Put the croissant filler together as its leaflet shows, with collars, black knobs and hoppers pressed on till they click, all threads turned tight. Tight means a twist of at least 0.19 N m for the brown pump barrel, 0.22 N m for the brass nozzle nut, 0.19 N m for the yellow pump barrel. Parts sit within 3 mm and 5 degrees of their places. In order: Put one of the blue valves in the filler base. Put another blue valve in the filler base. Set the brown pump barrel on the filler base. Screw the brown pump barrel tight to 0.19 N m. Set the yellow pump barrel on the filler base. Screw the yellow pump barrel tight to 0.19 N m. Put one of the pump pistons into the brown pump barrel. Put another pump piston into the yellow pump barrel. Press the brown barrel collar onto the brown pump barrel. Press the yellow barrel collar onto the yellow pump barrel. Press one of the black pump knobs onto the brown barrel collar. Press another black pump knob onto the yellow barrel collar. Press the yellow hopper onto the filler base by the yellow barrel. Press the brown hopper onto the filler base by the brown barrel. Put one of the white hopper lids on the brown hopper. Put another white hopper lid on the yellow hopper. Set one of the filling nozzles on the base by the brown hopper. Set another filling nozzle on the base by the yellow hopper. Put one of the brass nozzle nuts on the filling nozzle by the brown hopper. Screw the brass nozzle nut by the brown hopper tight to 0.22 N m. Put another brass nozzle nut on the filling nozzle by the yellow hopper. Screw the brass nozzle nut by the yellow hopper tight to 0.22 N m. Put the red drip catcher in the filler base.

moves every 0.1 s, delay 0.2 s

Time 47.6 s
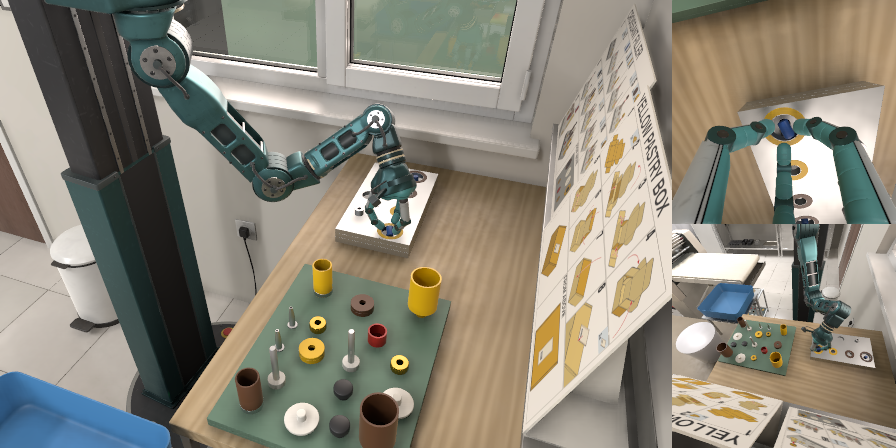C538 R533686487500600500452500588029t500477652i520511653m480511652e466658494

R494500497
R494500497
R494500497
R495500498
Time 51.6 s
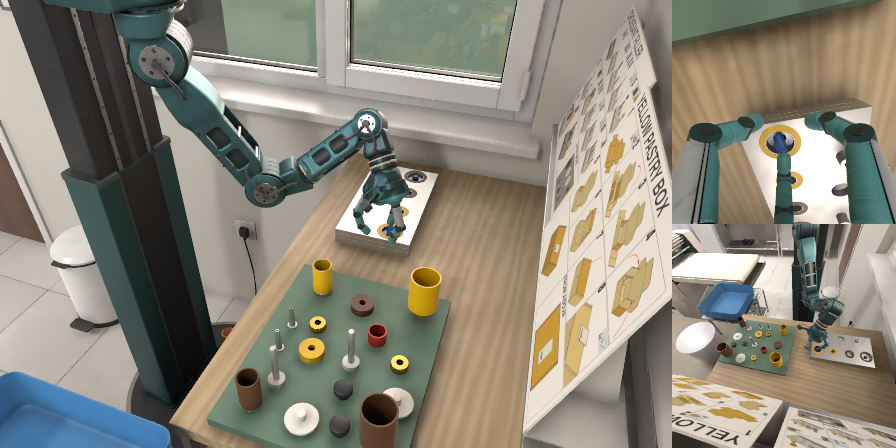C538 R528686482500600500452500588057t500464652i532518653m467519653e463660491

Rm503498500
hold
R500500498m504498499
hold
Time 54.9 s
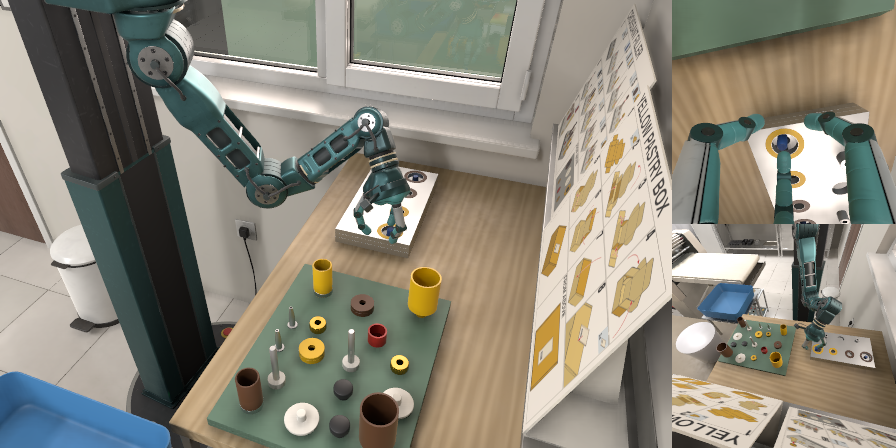C538 R528683479500600500452500588052t500466652i530517653m470517653e464660490

R507500510t500509497i488493495m512493495
R507500509t500503500i496498500m503498500
R506501508t500508498i490494497m510494497
R505502507t500498501i503502502m498501502
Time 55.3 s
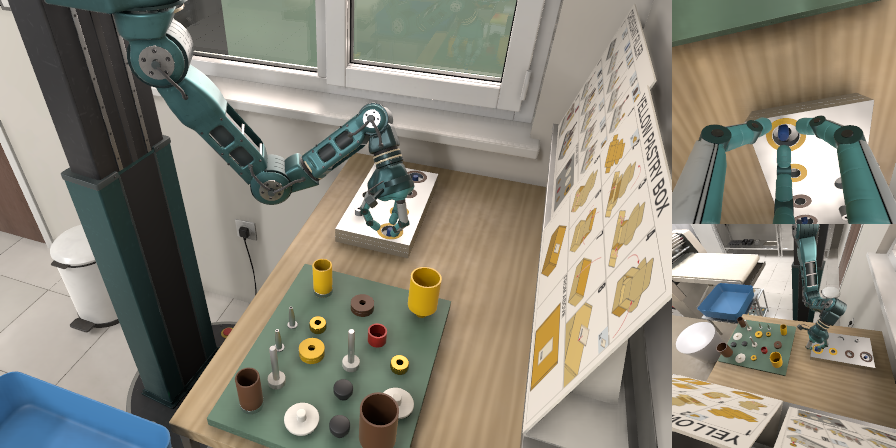C538 R532683483500600500452500588024t500478651i517510650m483510650e466658492

R503505504t500503499i496498499m504498499
R501508501t500498501i504502502m496502502
R500509500t500499501
R500507499
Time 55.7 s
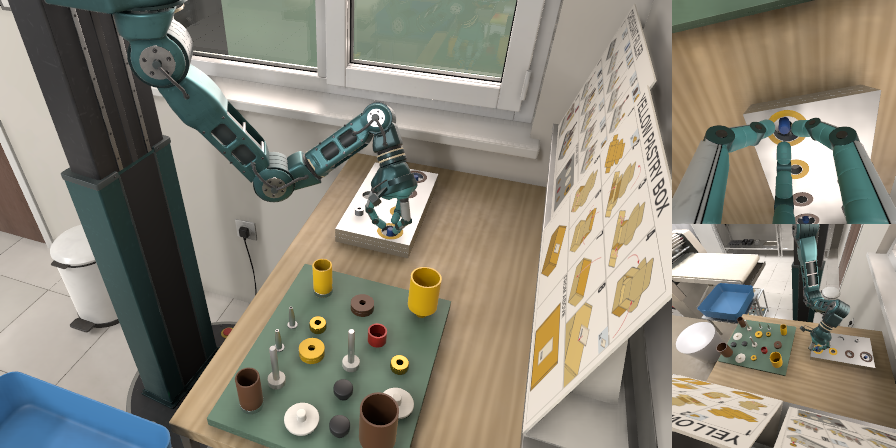C538 R533685485500600500452500588021t500480651i516509651m484509651e466658493

R499505500
R499504500
hold
hold
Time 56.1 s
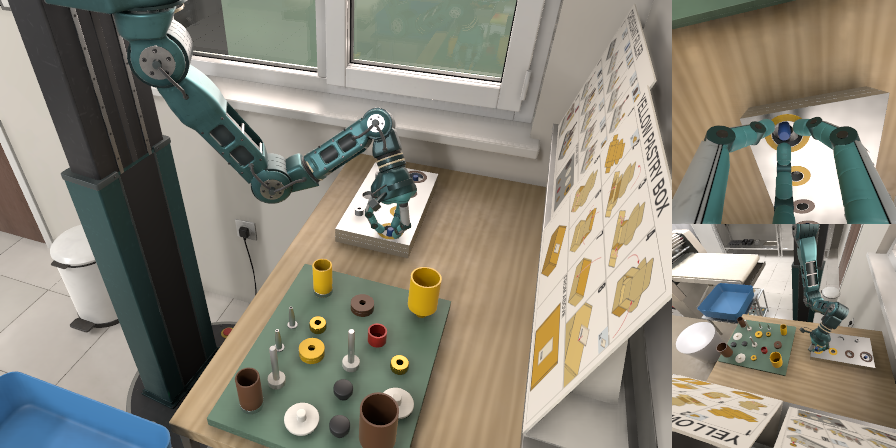C538 R533687485500600500452500588027t500478652i519511652m482511652e466658493

hold
Rt500505500i496498500m504498500
R500501500
Ri496498500m504497500
Rt500505500i496498500m505497500
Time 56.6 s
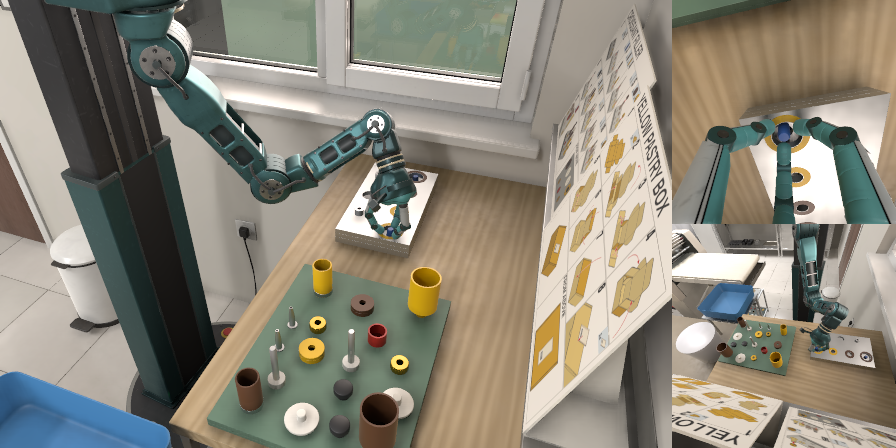C538 R533688485500600500452500588023t500480652i518510652m483510653e465659493

Ri496498500
Rt500504500i496498500m505497500
Rt500501500i499500500m501499500
R500500500t500505498i494496497m507496496
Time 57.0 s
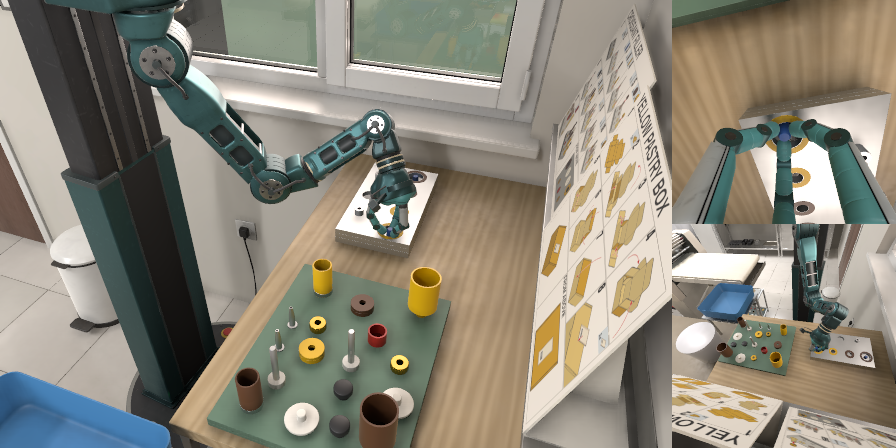C538 R533688485500600500452500588014t500485653i513508653m487507653e465659493

R500499500t500510495i488493493m513492492
R500498500t500513493i483490490m517490489
R501498502i484491490
R501498504
R500499505
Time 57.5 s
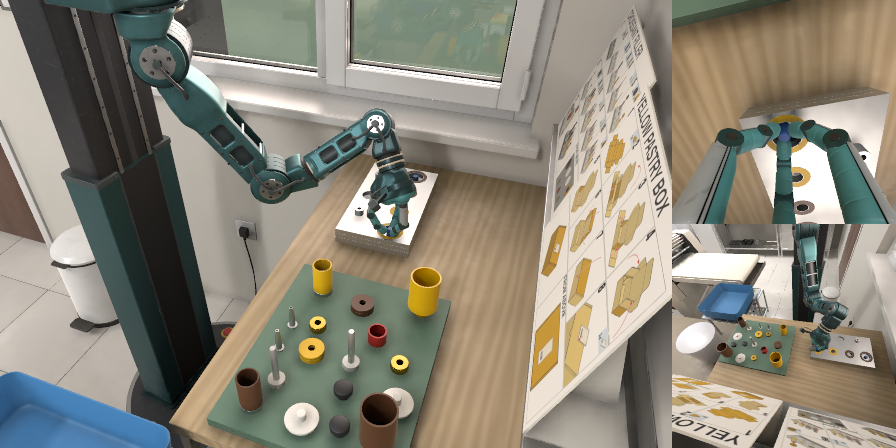C538 R533687485500600500452500588011t500487652i512507652m488507652e466658493

R500500505
hold
R500500502
hold
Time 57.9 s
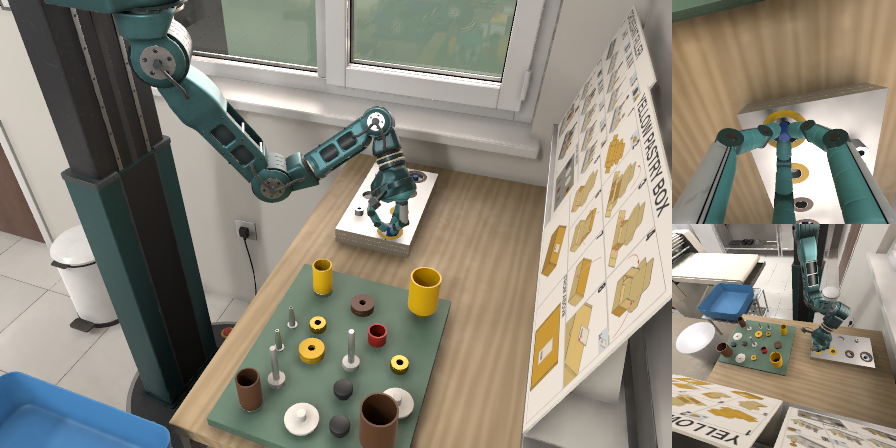C538 R533687487500600500452500588010t500487652i512507652m488507652e466658494

hold
hold
R500501499
R500502499
R500503500
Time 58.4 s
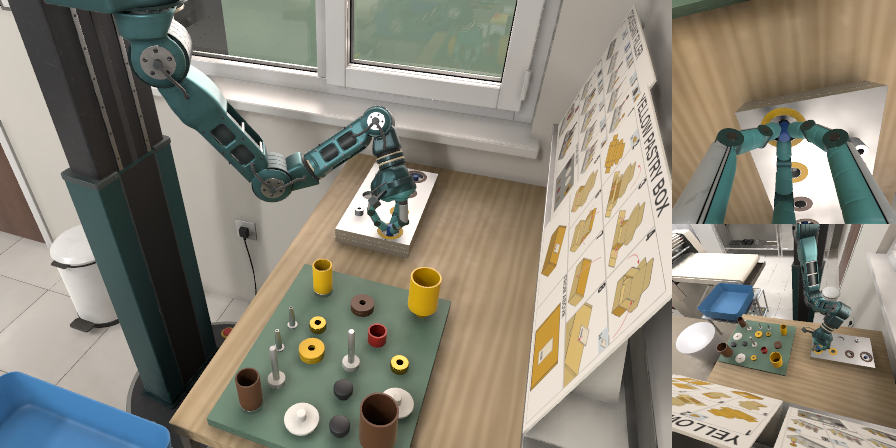C538 R533687487500600500452500588010t500487652i512507652m488507652e466658494

R500503500
R500503500
R500502500
hold
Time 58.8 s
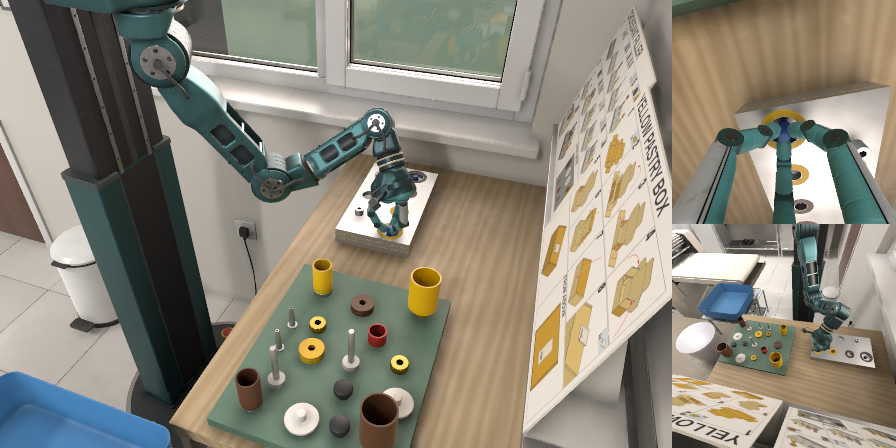C538 R533689487500600500452500588010t500487652i512507652m489507652e465658494

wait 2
Rt500506497i492495496m508495496
Rt500499500i499500500m501500500
Ri501500500m499500500
R500500500t500499500i501501500m499501500
Rt500498500i502501500m498501500
hold
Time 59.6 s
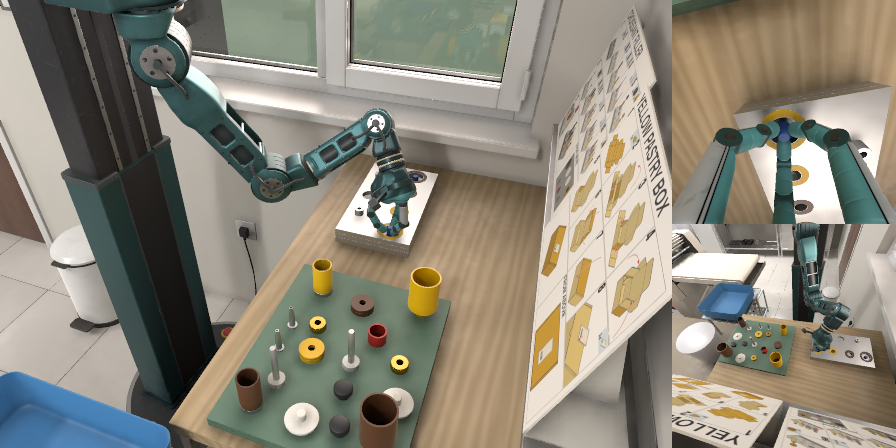C538 R533689487500600500452500588015t500484652i514508652m486508653e465658494

Rm499501499
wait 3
R500498500
R500496500
R500494500
R500492500m499500501
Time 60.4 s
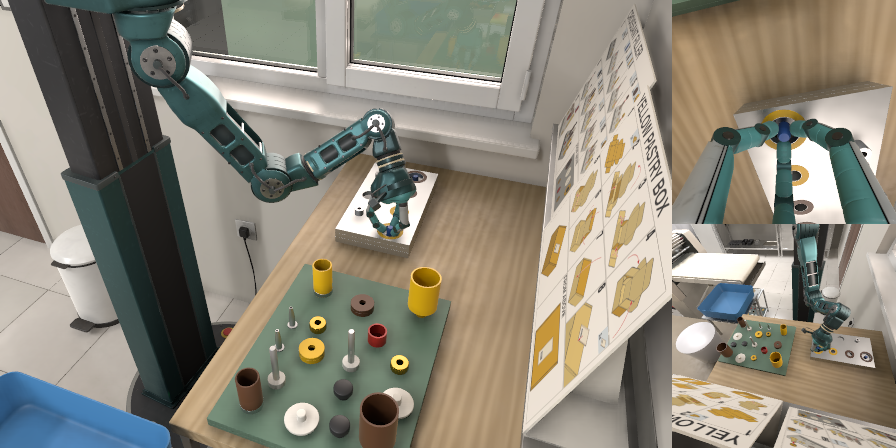C538 R533688487500600500452500588017t500483652i515509652m485508652e465658494

R500492500t500499500
R500493500
R500496500
R500498500
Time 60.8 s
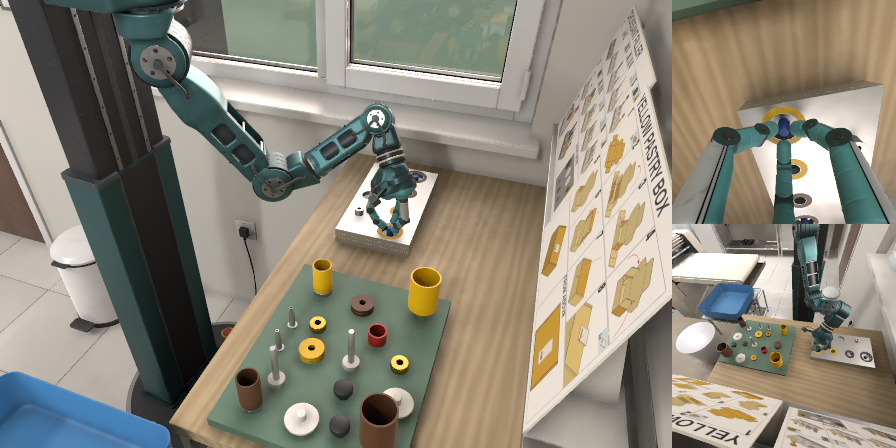C538 R533685487500600500452500588018t500483652i515509652m485509653e467658494

hold
hold
Rt500502500i498499500m503498500
Rt500504500i496498500m505497500
Rt500504500
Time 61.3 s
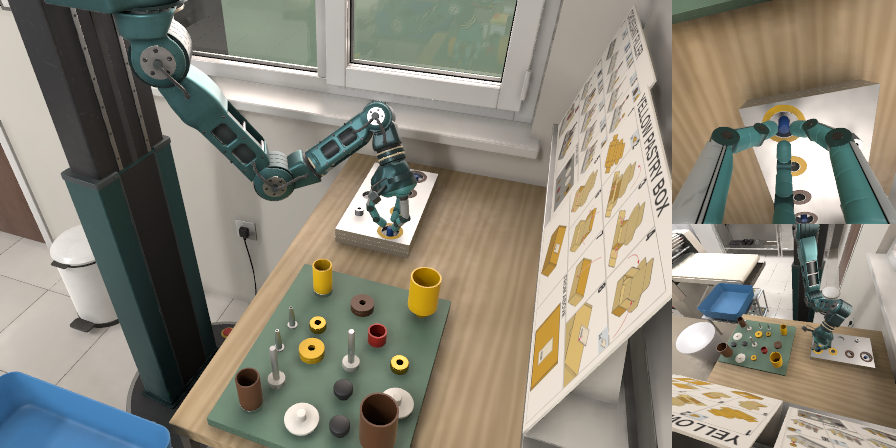C538 R533684487500600500452500588018t500483652i515508652m485509653e467658494

Rt500504500i496497500m505497499
Rt500504500i495497500m505497499
Rt500504500m505497500
Rt500504500i495497500
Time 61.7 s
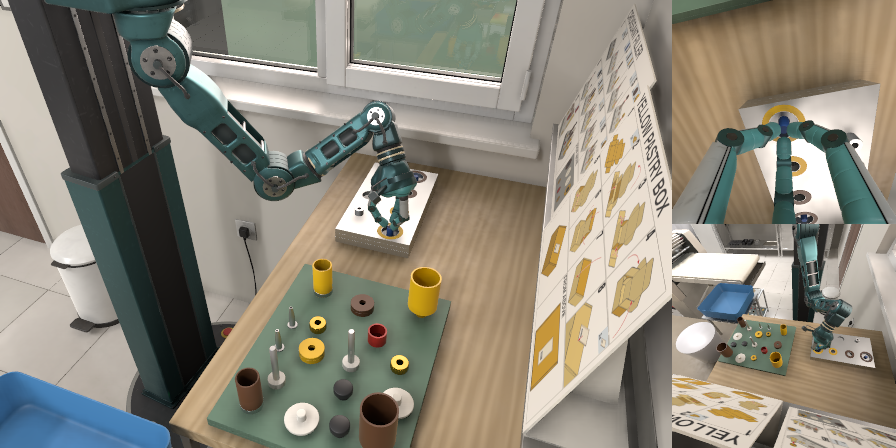C538 R533684487500600500452500588008t500487652i511506653m490506653e467658494

R500501500t500504500i495497500m504498500
Rt500505500
Rt500503500i498499499m502499499
R500501500t500504498i493496496m507496496
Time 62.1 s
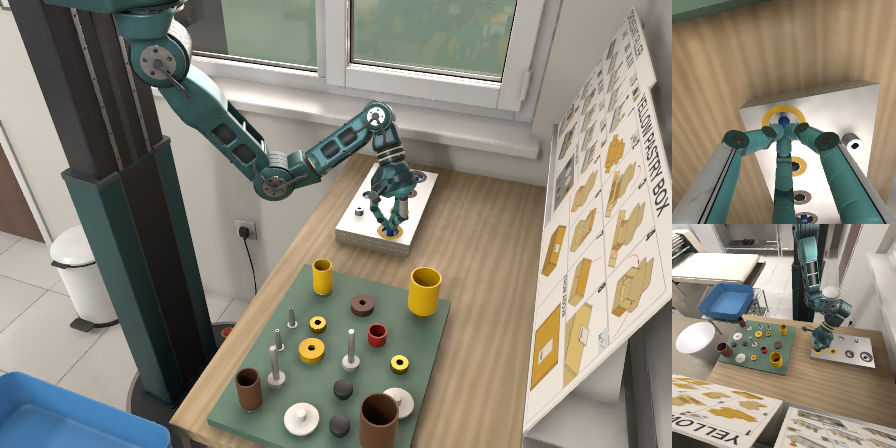C538 R533685487500600500452500588000t500491653i507504654m493504654e467658494

Rt500505497i492495495m508495496
hold
hold
R500501499
R500502499
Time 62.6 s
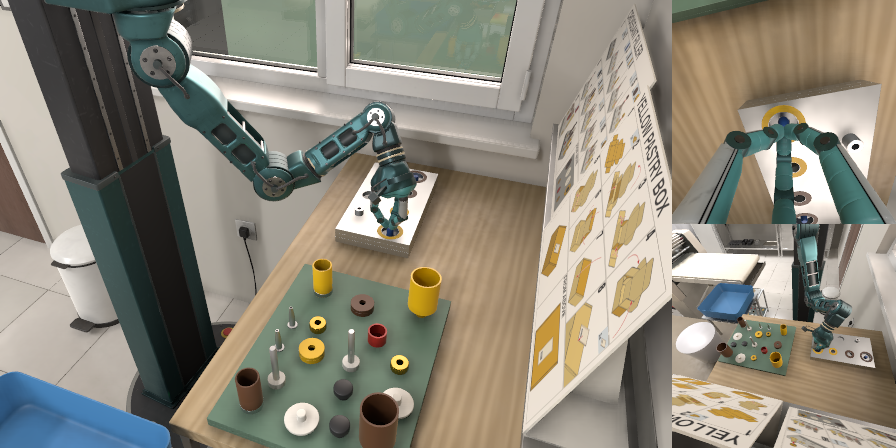C538 R533685487500600500452500588000t500492653i507504654m494504654e467658494

R500503500
R499504500
R499505500
R500506499t500504498i493496496m507496496
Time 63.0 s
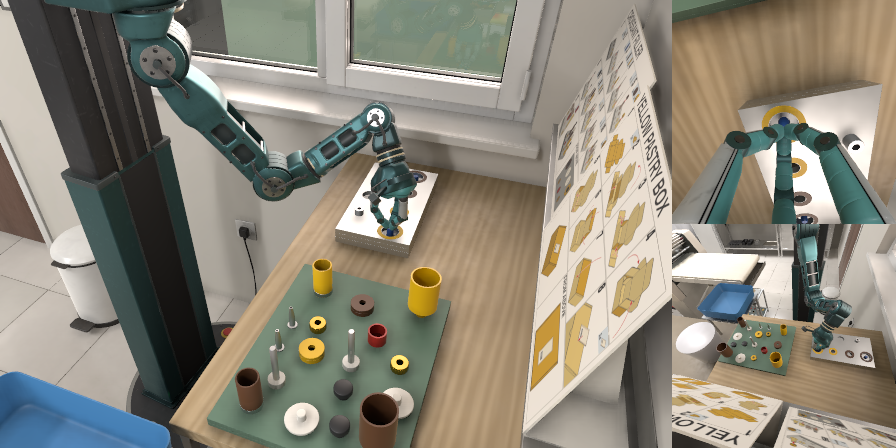C538 R533685487500600500452500588000t500492653i507504654m494504654e466658494

hold
R500505499
hold
hold
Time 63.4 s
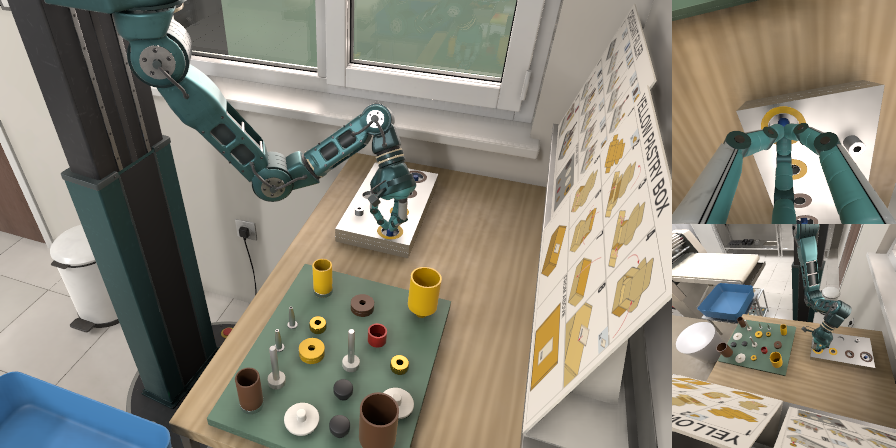C538 R533686487500600500452500588000t500492653i507504654m494504654e466658494

hold
R500506499
R500509499m506496496
R499512499
R499514499
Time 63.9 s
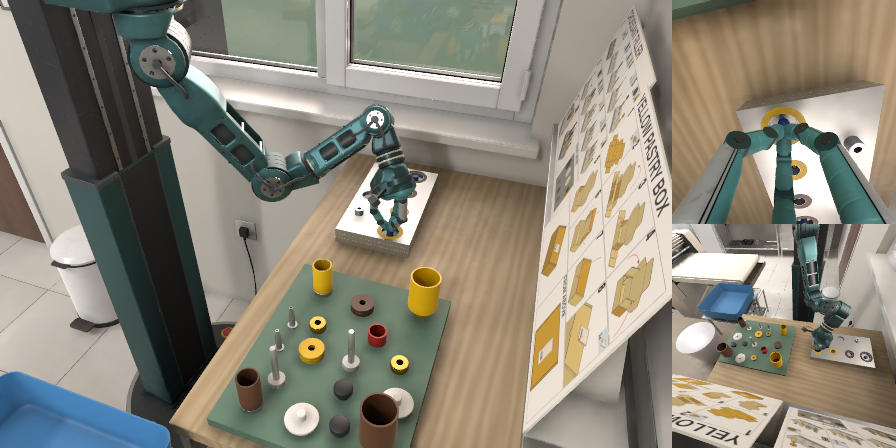C538 R533687487500600500452500588000t500492653i507504653m494504653e466658494

R499514499t500506497i490494495m510494495
R498516499
R498517499i490494495
hold
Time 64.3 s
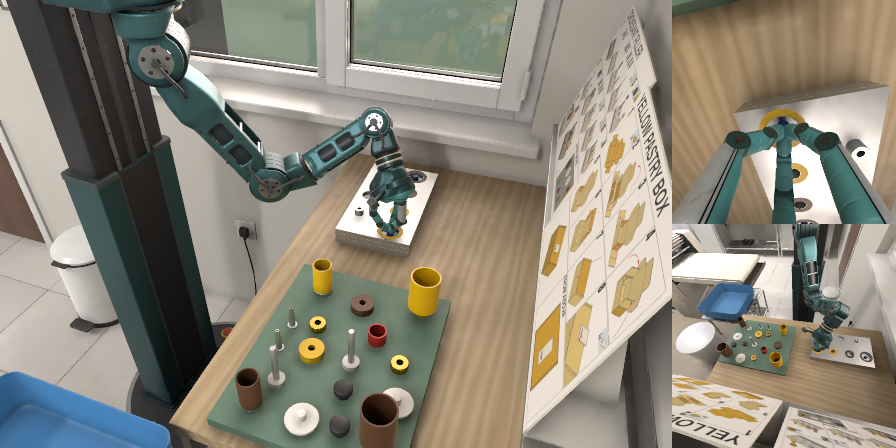C538 R533688487502600500452501588000t500493652i507504653m493504653e465659494

Rt500506497
hold
R499514499
R499510499
R500505499
R501501499
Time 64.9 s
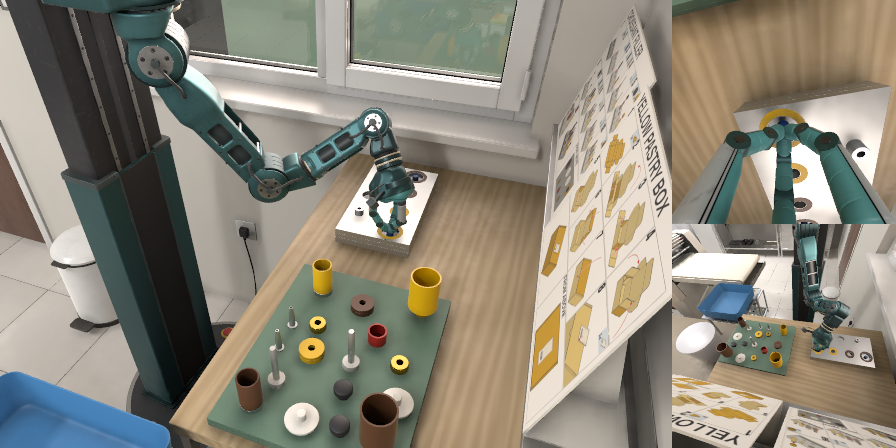C538 R533688487502600500452501588000t500493652i507504653m493504653e465659494

R500500499
hold
R500501499
hold
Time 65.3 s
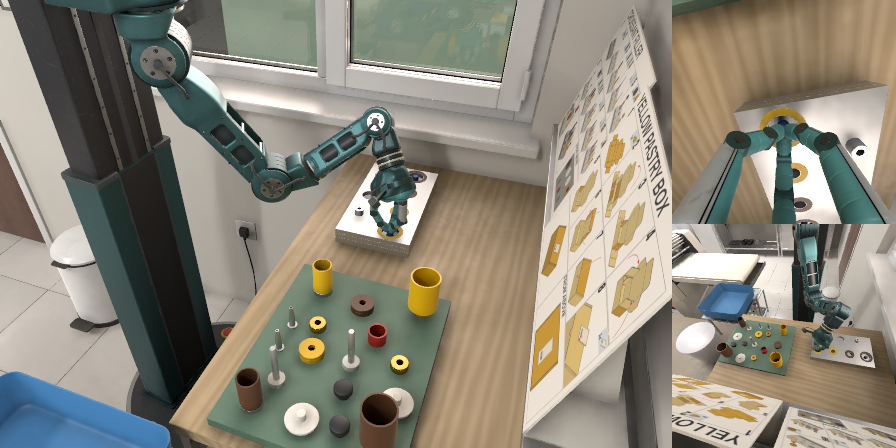C538 R533688487500600500452500588000t500492652i506504654m493504654e465659494

hold
R500499499t500501498i495497496m505497496
R500497499t500493499i505503498m495503498
R500496499t500487500i511507499m489506499
R500495500i511507500m488507500
Rm491505501
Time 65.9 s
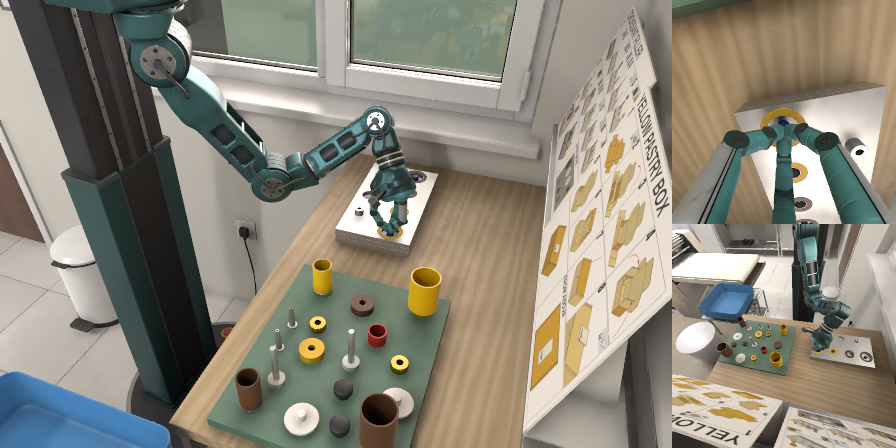C538 R533687487500600500452500588003t500489651i508505652m492505652e466658494

hold
Rt500499500
hold
R500498500500499500500t500498500i502501500m498501500
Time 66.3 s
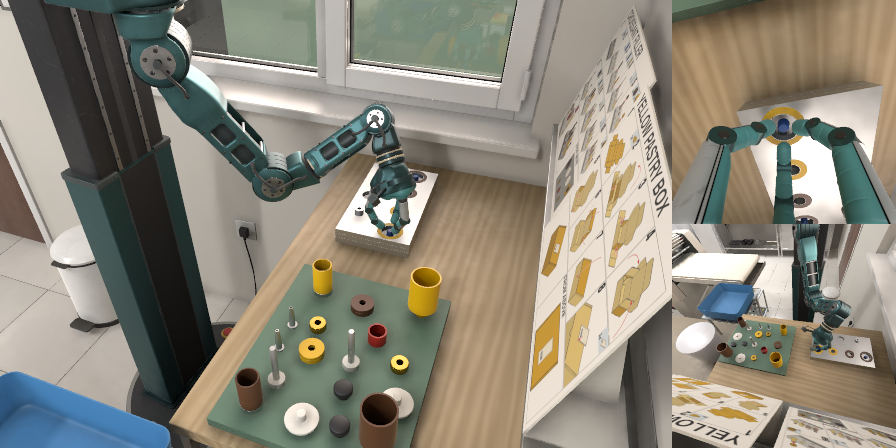C538 R533686487500600500452500588025t500479652i518510653m482511653e466658494

R500488499500497500500t500492500i507504500m493504500
R499477496500494500500t500488500i511506500m489506500
R496466487500492500500
R491461477500493500500t500494500
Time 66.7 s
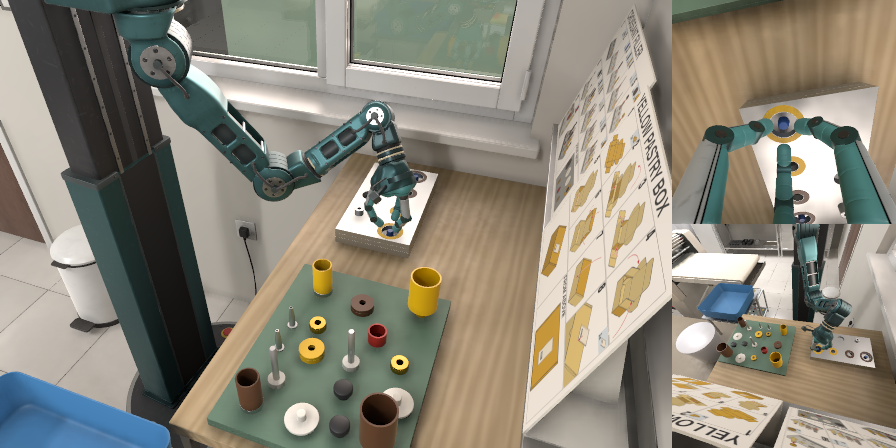C538 R533683487500600500450500586034t500474652i521512653m478512653e467658494

R487466465
R484475456500501500500
R482485451500505501500
R481491449500508501500
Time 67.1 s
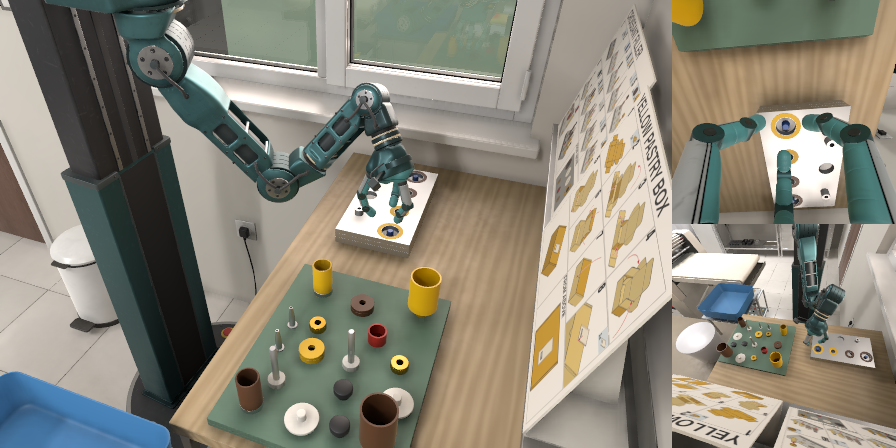C538 R529668476501600500443500582051t500466652i529517653m471517653e470656490

R481496448500509500500
R481499448500510500500
R479501449499511500500
R478500449499511500500
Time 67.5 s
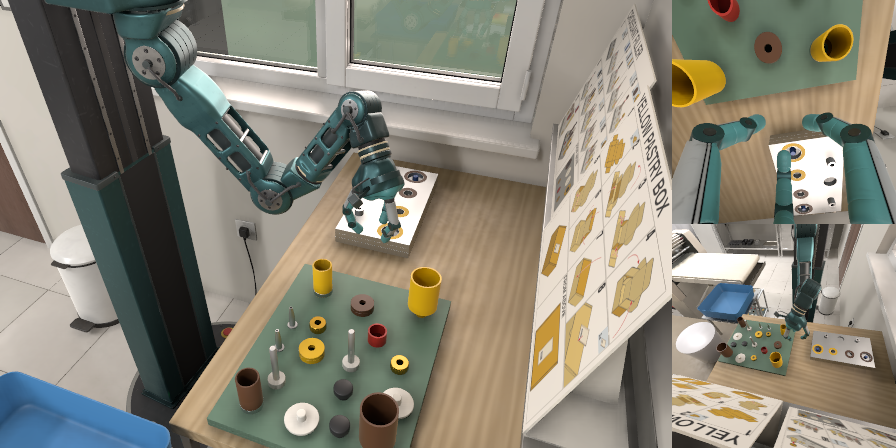C538 R520665452500600501454500589051t500466652i529517653m471517653e468656477

R476500450499511500500
R475500450500511500500
R473500452500511501500
R471500453500511501500
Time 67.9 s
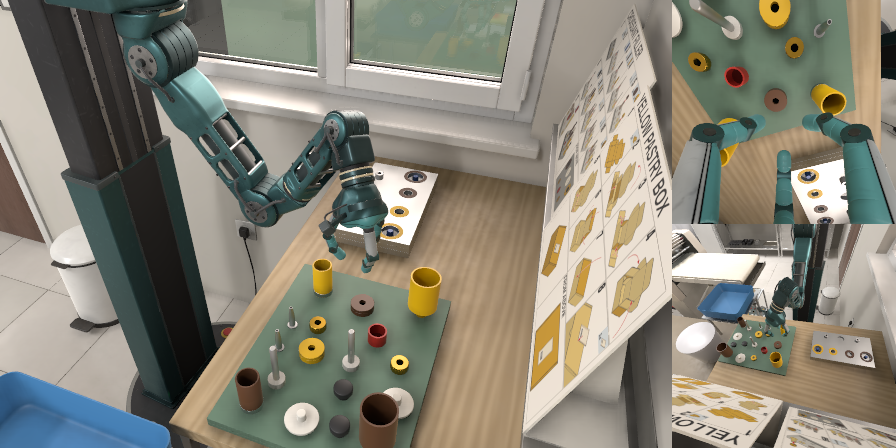C538 R510665431501600500469500595051t500466652i529517653m471517653e464656466

R469500454499510500500
R468500455499510500500
R466500456499511500500
R465500458500511500500
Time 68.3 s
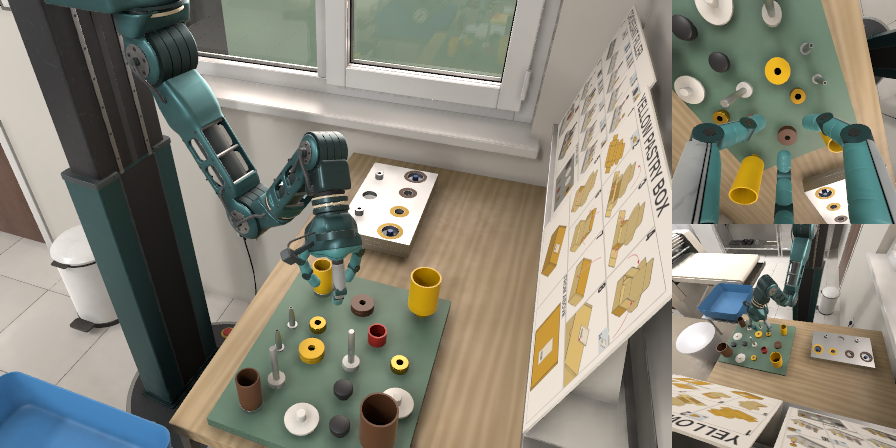C538 R497665411500600500484500599051t500466652i529517653m471517653e459656457

R463500459500511500500
R463501459499511500500
R463503459499511501500
R463505460499511501500
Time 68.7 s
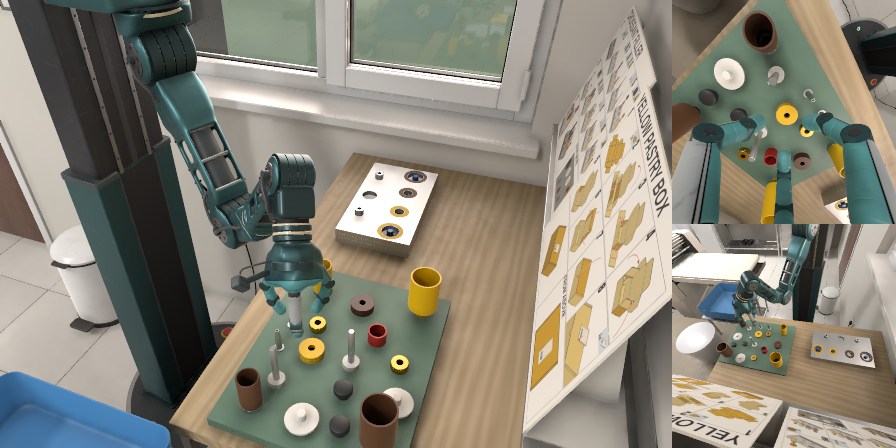C538 R483665396501600501498499600051t500466652i529517653m471517653e454655450

R466510463500510500500
R471515468499508500500
R482517480499505500500
R492516492
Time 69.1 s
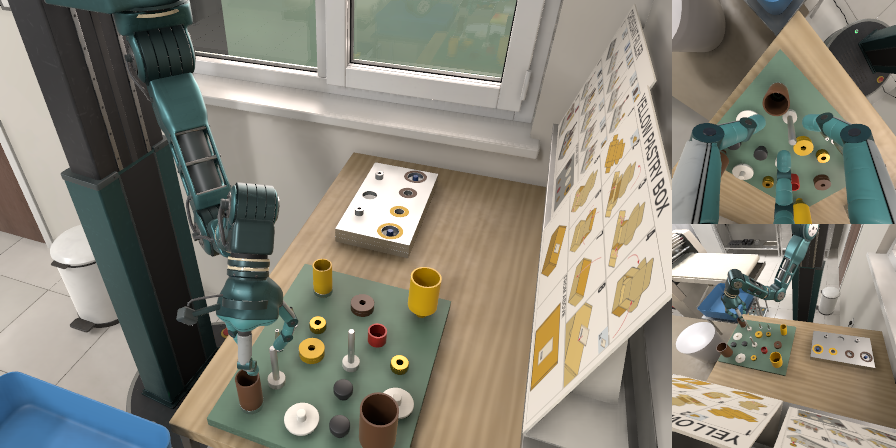C538 R467669378500600501514499599051t500466652i529517653m471517653e446653441

R499510499
hold
hold
hold
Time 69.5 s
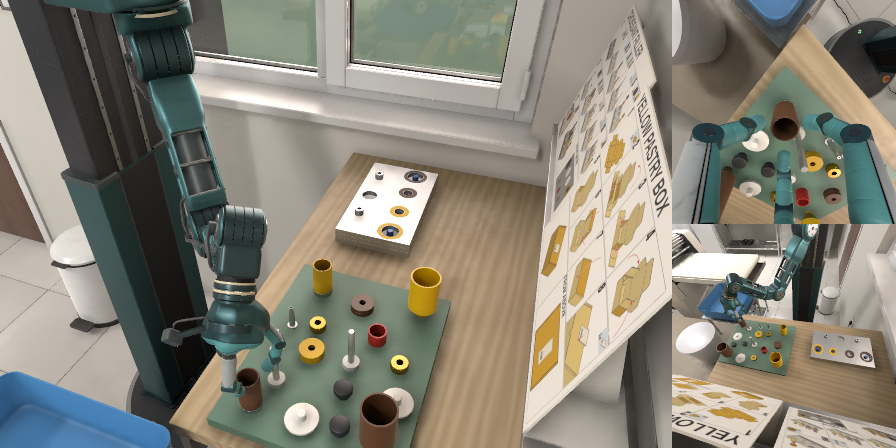C538 R465674376500600500516500599051t500466652i529517653m471517653e444654442

R500504501
R500508501
R500513501
R500514500
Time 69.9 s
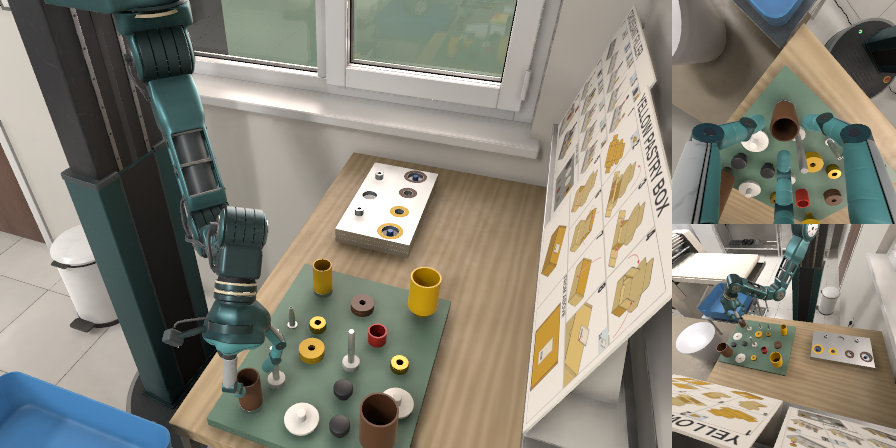C538 R465675377500600500516500599051t500466652i529517653m471517653e443655443

R500512501
R500508500
R500504500
hold
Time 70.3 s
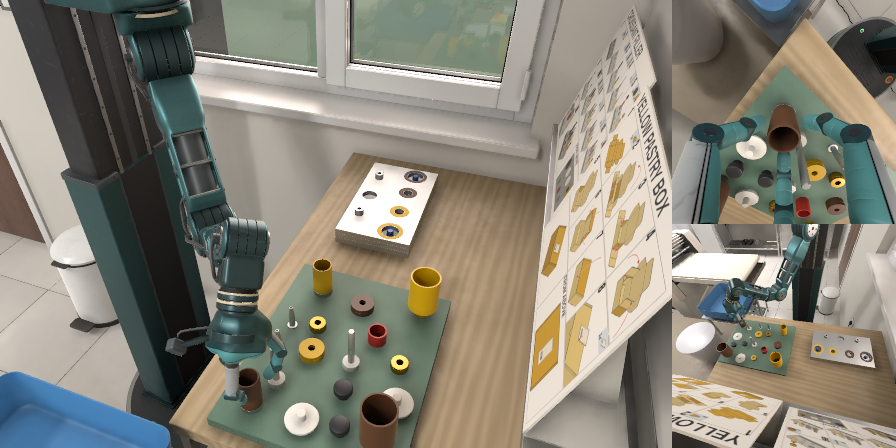C538 R465680377500600500516500599051t500466652i529517653m471517653e443656444

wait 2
Rt500505500i495497500m505497500
hold
Rt500505500i495497500
Rt500505500i495497500m505497500
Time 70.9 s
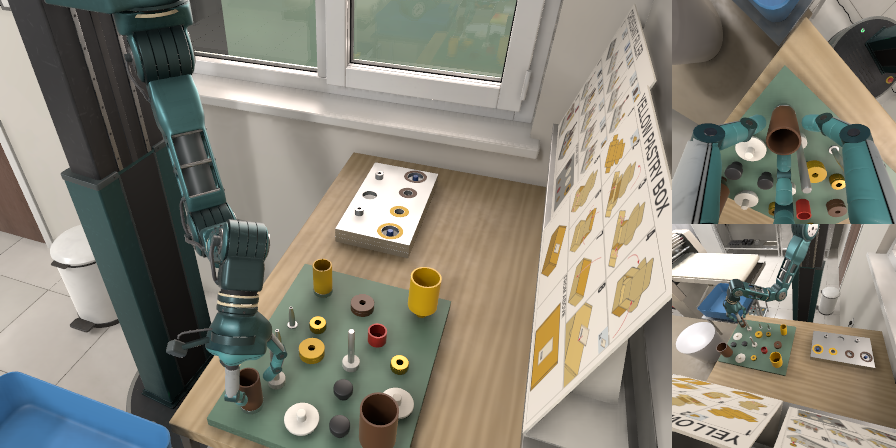C538 R465681377500600500516500599047t500468652i527516653m472516653e442657445

Rt500505500i495497500m505497500
Rt500505500i495497500m505497500
Rt500503499i495497498m504497498
R500499500t500508497i489494495m511494495
R500493500t500512494i483490491m517490491
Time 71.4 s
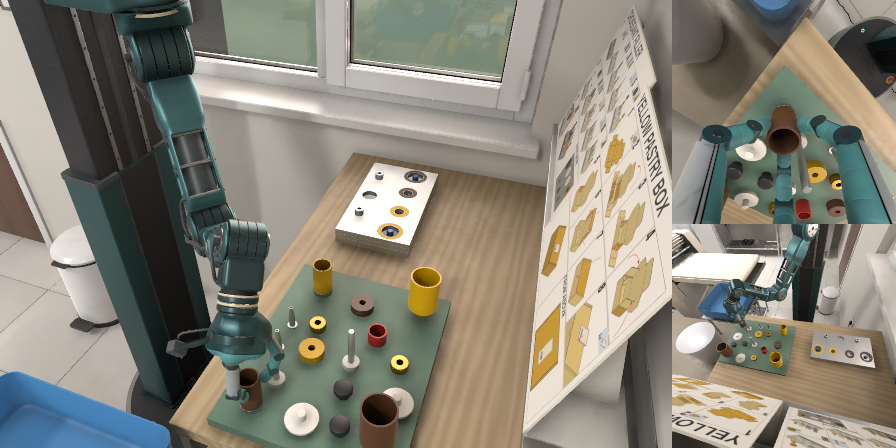C538 R465680377500600500516500599036t500474653i523513654m477513654e442657445

R500484500t500513494i483490491m517490491
R500472500
R500461500
R502451501
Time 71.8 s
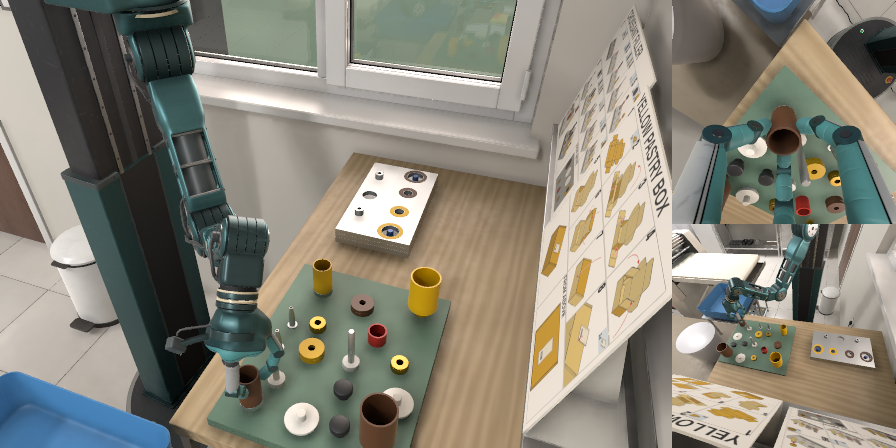C538 R465676377500600500516500599034t500475652i522513653m478513652e444655442

R506449504501499500500
R520458512501494500500
R534471520500488501500
R544486527500485501500
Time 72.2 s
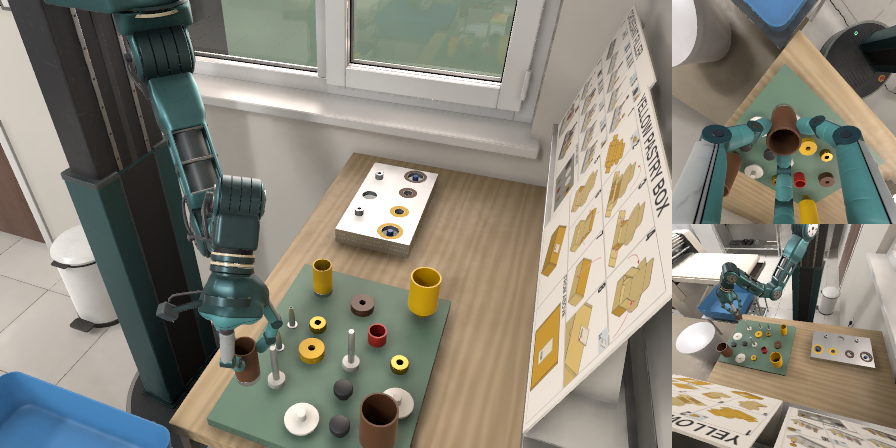C538 R467657378501600500515500599034t500475652i522513652m478513652e450647435

R548494530500484500500
R548499532501484500500
R546499532501484500500
R543499535500483499500
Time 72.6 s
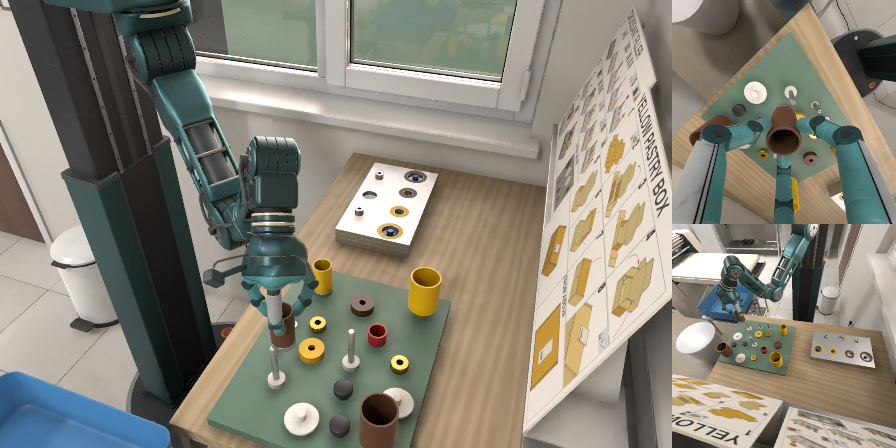C538 R485651389500600500493500600034t500475652i522513652m478513652e460645440

R542499538500483499500
R540500541500483500500
R538499542500484500500
R535499544500484499500
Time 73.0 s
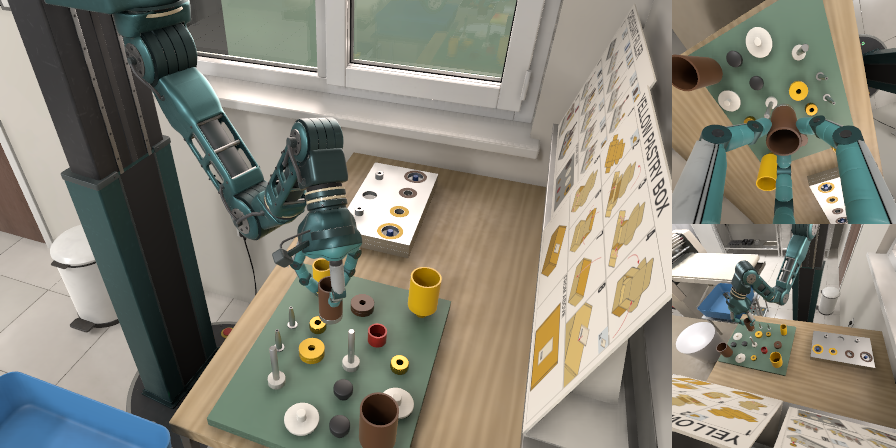C538 R503651403500600500470500595034t500475652i522513652m478513652e469645448

R533499545501484499500
R531499546501484500500
R529499548501484500500
R527499550500483500500
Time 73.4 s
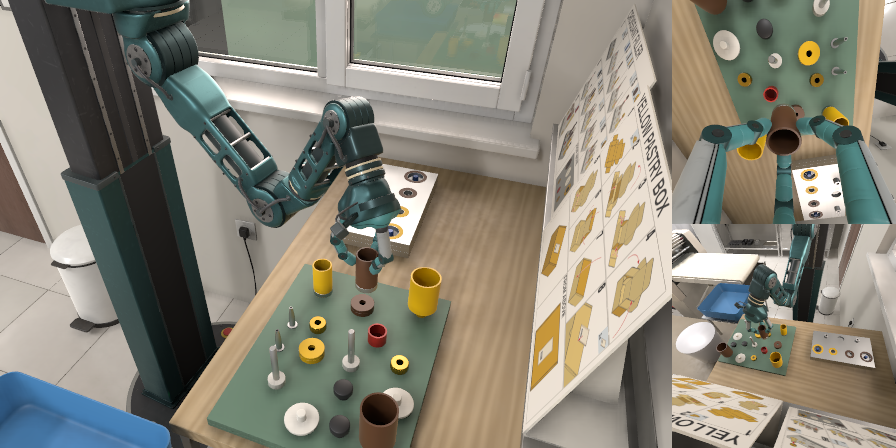C538 R516651419500600500451500587034t500475652i522513652m478513652e473645456

R525499551500483500500
R522499552500484500500
R519499552501484499500
R516499554501484499500
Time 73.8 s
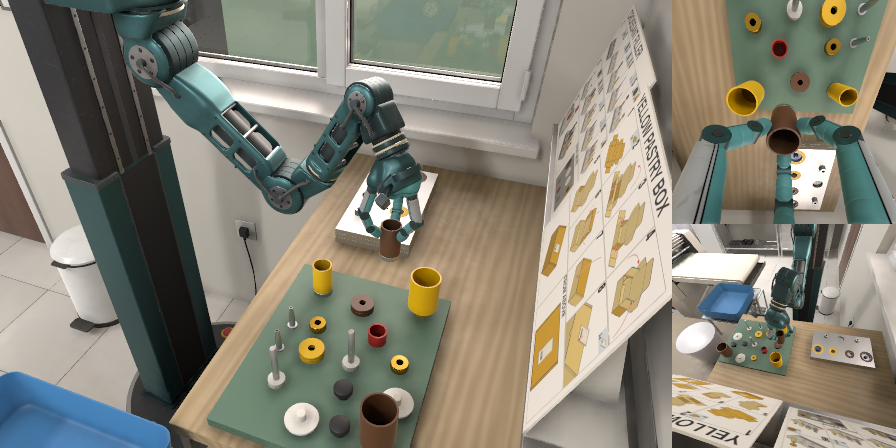C538 R529650442499600499429500571034t500475652i522513652m478513652e480645469

R513499554501484500500
R511499555500484500500
R510498555500485500500
R510498556501485500500
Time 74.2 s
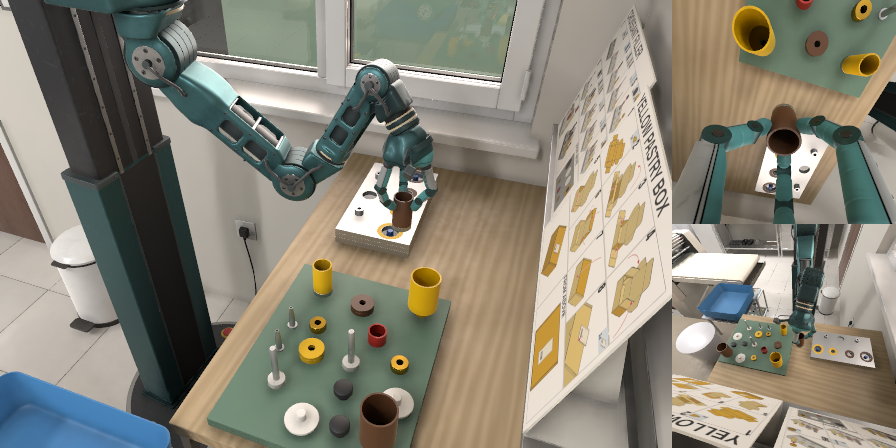C538 R536650465500600500415500552034t500475652i522513652m478513652e482645481

R510499555501485500500
R511499555501485500500
R511499555500485500500
R512499555500486499500
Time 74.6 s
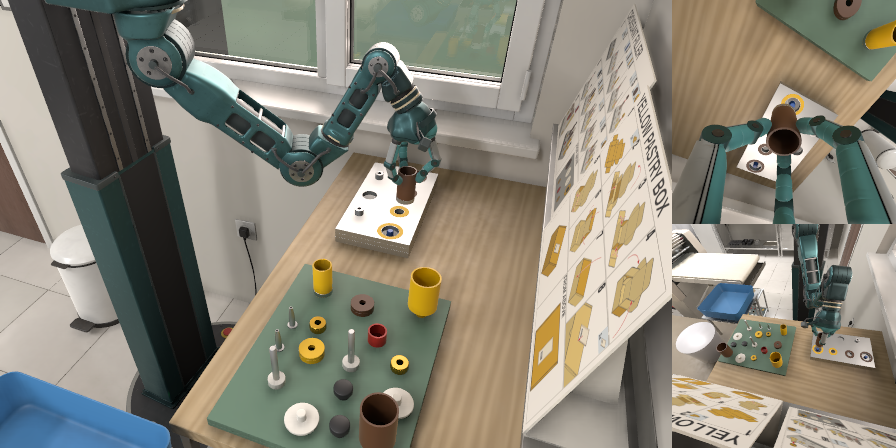C538 R541650488500600500405500532034t500475652i522513652m478513652e484643493

R513499555501486499500
R513498554501486500500
R513499554500487500500
R514499554500487499500
